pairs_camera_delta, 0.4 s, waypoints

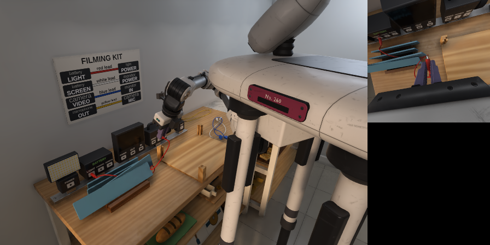R -89 50 872, -33 71 62, 64 -32 70, 10. Base. Camera 606, 1 -91 -42

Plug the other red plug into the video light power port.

grip=-10 | base forward=+0 left=+0 turn_left=+0.0
